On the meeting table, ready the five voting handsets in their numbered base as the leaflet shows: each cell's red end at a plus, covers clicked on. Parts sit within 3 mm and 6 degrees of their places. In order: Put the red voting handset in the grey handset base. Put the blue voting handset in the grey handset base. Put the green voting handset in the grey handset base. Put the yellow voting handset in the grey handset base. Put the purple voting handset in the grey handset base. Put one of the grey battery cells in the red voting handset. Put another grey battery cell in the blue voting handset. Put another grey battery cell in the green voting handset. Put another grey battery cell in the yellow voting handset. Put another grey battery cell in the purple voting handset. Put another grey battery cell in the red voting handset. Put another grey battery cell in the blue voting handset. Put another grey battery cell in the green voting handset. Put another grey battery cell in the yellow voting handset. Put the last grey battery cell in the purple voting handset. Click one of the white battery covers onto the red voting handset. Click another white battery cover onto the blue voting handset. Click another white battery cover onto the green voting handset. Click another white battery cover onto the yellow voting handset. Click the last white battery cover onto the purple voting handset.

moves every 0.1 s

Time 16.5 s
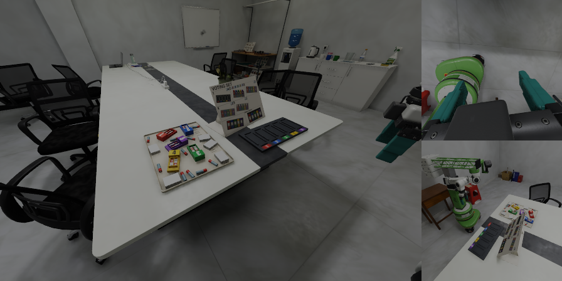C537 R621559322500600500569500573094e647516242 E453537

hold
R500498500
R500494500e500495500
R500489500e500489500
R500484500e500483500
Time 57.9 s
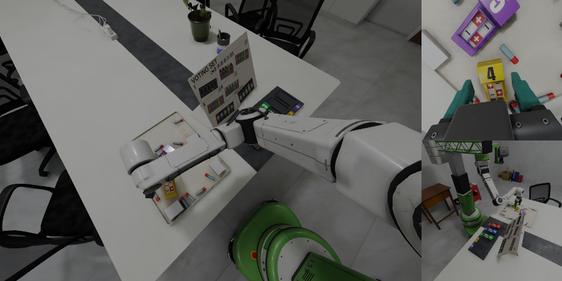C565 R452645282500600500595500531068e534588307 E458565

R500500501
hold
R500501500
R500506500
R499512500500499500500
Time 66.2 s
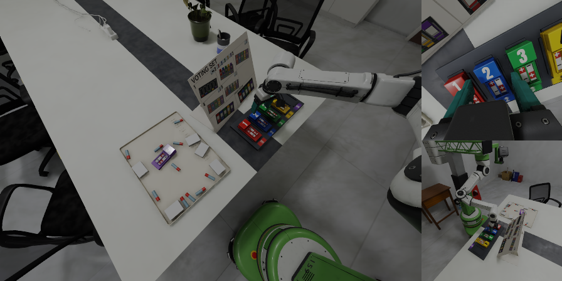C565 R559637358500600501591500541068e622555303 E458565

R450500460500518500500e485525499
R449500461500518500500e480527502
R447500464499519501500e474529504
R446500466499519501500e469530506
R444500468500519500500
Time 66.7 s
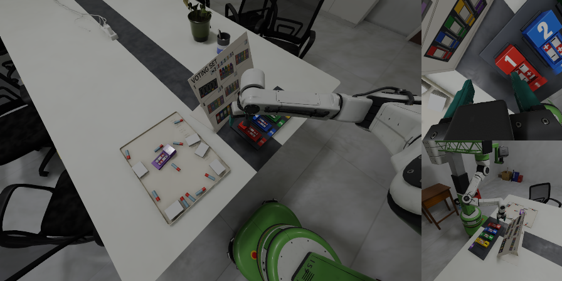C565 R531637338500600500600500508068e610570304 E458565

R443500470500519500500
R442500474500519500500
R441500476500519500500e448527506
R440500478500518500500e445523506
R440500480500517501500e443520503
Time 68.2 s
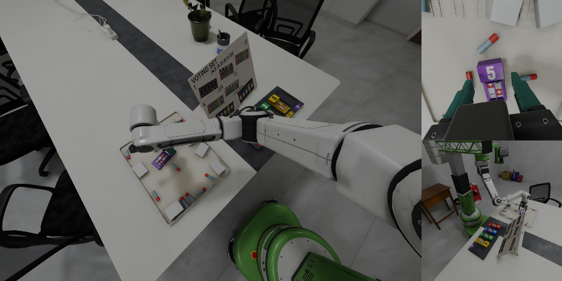C565 R450644311501600500579499439068e535589307 E458565

R500500501
hold
hold
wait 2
R501500501
hold
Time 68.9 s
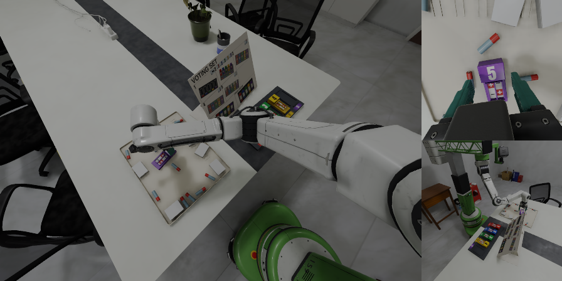C565 R450645311500600500580500439068e536589307 E458565

hold
hold
R500506500500501500500
R501513500
R501517500
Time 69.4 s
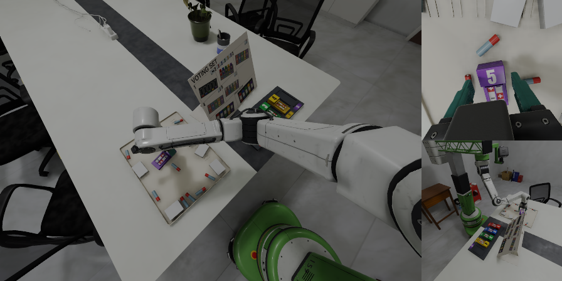C565 R451648311500600500579500439068e536590306 E458565

R500517500
R500515500
R500511500e500501500
R500506500
hold
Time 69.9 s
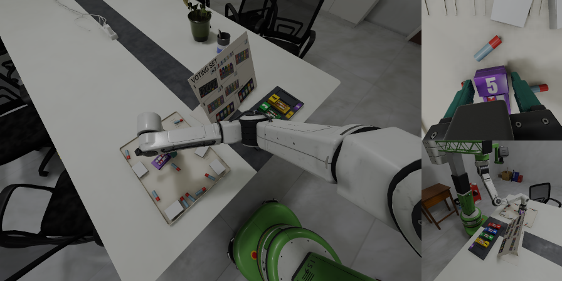C565 R451654311500600500579500439068e536591305 E458565

hold
R500499500500500500471
hold
hold
hold
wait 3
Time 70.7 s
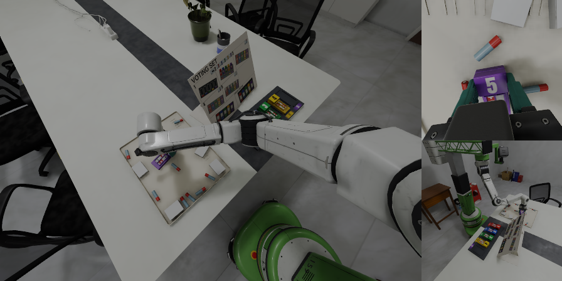C565 R450654311500600500579500439051e536591305 E458565

hold
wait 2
R501489500
R503476500
R513463502500499500500e514496509
R526458504499496500500e524496511
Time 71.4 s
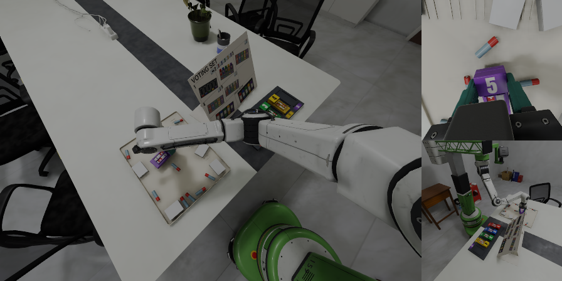C565 R453645311500600500579501439051e538590306 E458565

R543465508499493500500e538500507
R554477509500490499500e551497510
R560488511500488499500e559486517
R563496512500487499500e564477520
R564500515499487499500e564478512
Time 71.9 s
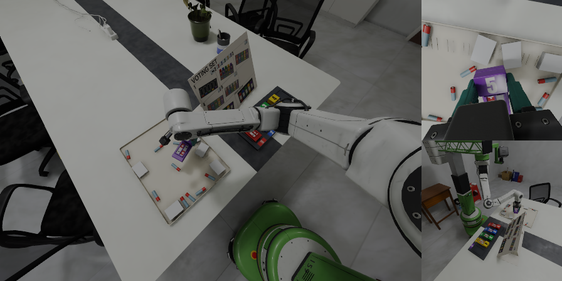C565 R480634317499600501589501455051e566585313 E458565

R563500518499486499500e561480502
R560500523499485499500e558479498
R559500527500485499500e554476497
R557500530500484499500e550473496
R556499532500484500500e545477490
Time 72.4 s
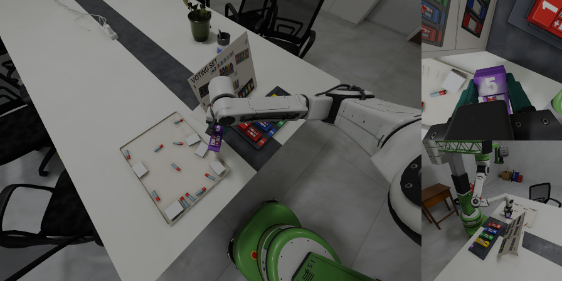C565 R512634329500600500598500481051e596573313 E458565

R555500534500484500500e540479487
R554500535500484500500e536476490
R552499536500483499500
R551499537500483499500
R551499539500483500500
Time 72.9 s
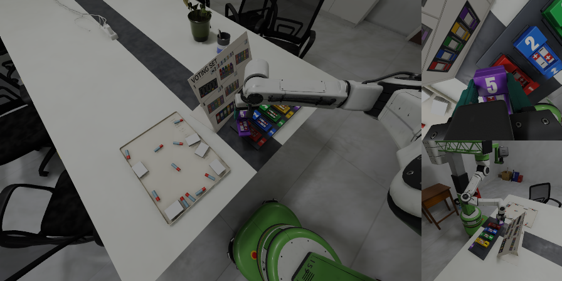C565 R540634348500600500599500511051e614560308 E458565

R551499540500484500500e518475497
R550499540500484500500e513476500
R549499539501484500500e510478501
R550499539501484500500
R550499540500485500500
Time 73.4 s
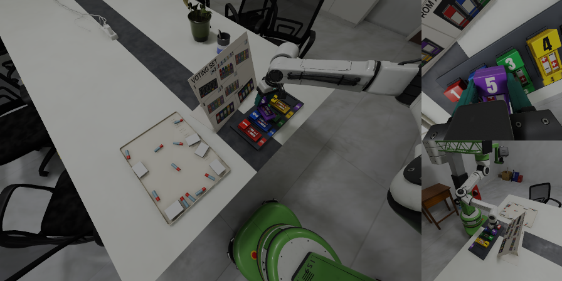C565 R565634367500600500593500537051e621548307 E458565

R549500540500486500500
R549500540501486499500e494490511
R549501540501487499500e489493514
R548503540500488500500e483499516
R544510536500489500500e477505517
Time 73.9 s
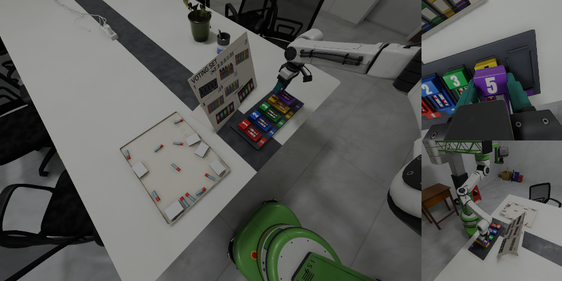C565 R591635388499600500581501559051e616545314 E458565

R537518531501491499500e470512520
R525522520501494499500
R512523509
R503516502
R500507499500500499500
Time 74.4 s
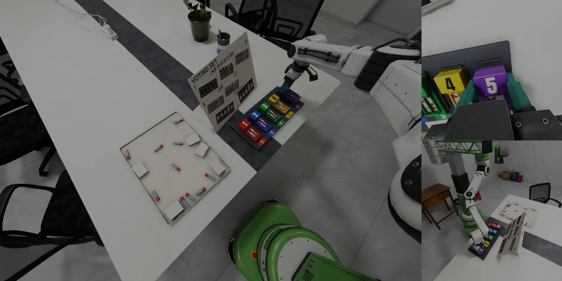C565 R605645400499600500573500568051e604552321 E458565

hold
hold
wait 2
R499499500
hold
hold
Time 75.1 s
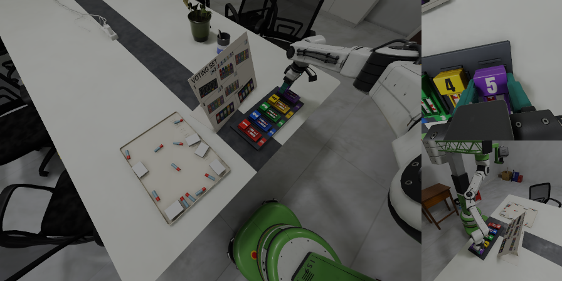C565 R605645400500600500573500568051e604552321 E458565

hold
R500505500
R501509499
R500511499
R501510500
R500509500
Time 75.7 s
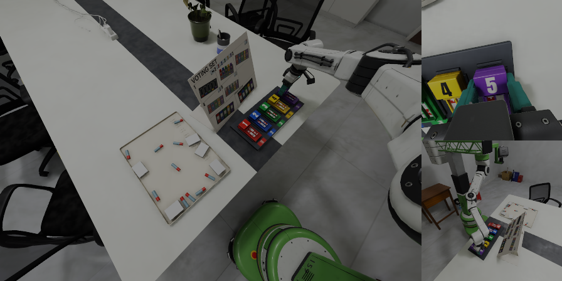C565 R605650400500600500573500568051e601555321 E458565

R500507500
hold
hold
R499501500500500501511
hold
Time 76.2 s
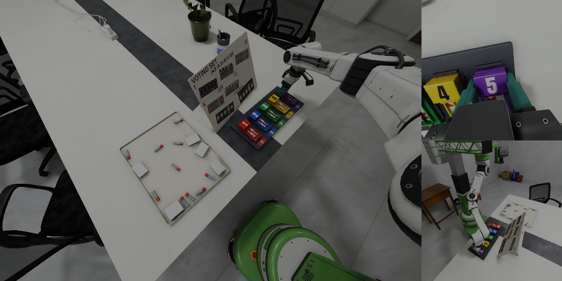C565 R605651400500600500573500568051e598556322 E458565

hold
hold
hold
hold
hold
hold
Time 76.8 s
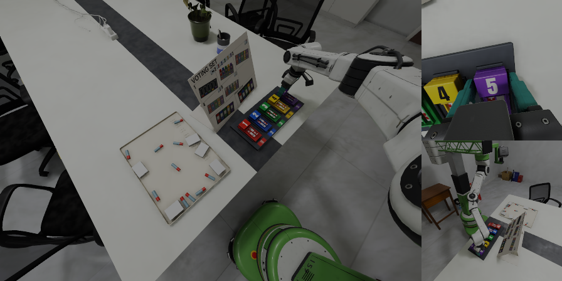C565 R605652400499600500573501568062e598556322 E458565

R499489499
R497478497
R489473490500503500500e532479489
R478473482500505500500
R468477474500507500462
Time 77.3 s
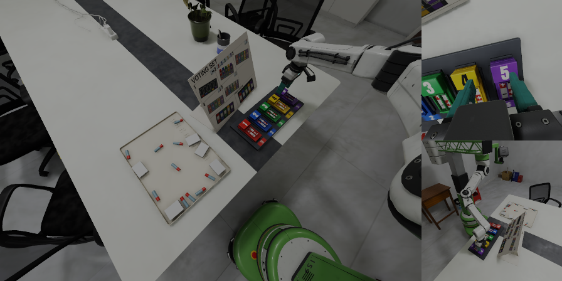C565 R598640394500600501577500564062e611549317 E458565

R459485467500509500500
R453493463499511500500e518497484
R451497461499512501500e512501488
R450499461500513501500e507506490
R450501460500513500500e503511492
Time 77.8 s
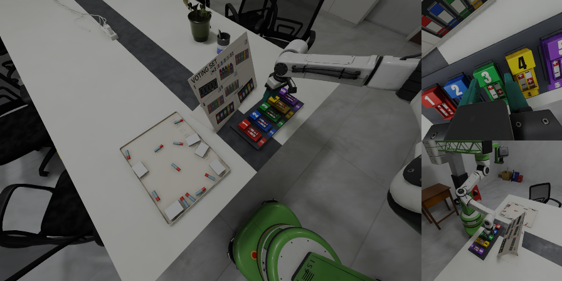C565 R573637374500600501589500546040e620548309 E458565

R450501461499514500500e499513495
R451500461499515501500e495516497
R451500461499515501500e492518498
R451500462500515500500e488521500
R450500462500516500500e484523502
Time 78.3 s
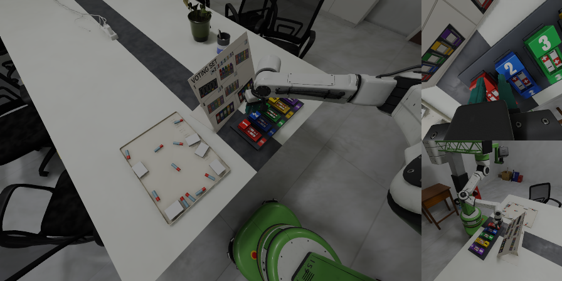C565 R550637356500600501597500524024e617556307 E458565

R450500462500517500500e480524504
R450500463499517500500
R448500465499516500500
R447500466500516500500
R447500467500516500500e462527505
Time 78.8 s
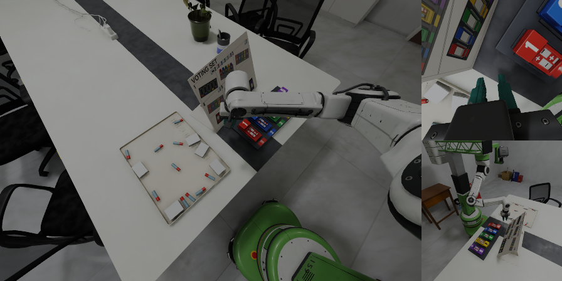C565 R519637335500600500600500490024e603571310 E458565

R447500468500516501500e458526505
R445500470500516501500e454525504
R444500473500516500500e449525503
R443500476500516500500e446521502
R442500479500515500500e444517501
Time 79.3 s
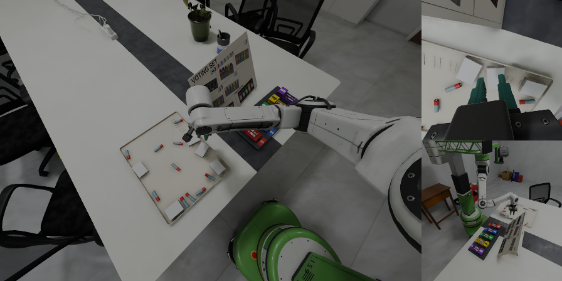C565 R492637322500600500593500464024e577584312 E458565

R441500482500514500500e442512500
R439500487500514501500e441506501
R438500493500513501500e441499502
R438501497500512501500e440493502
R438502499500512501500e441489501
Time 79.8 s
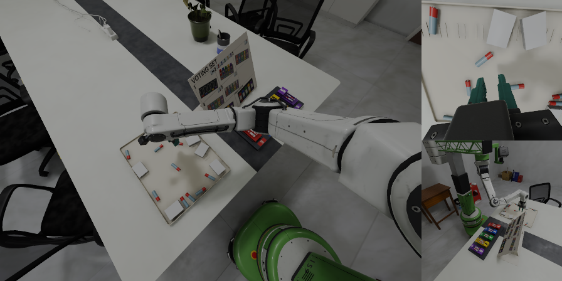C565 R457638315501600499580499440024e545585313 E458565

R441508500501511501500e444488497
R446517501501509501500e448488492
R460523501500506501500e461492490
R479523502500503501500e480498492
R493517502501501502500e494502495
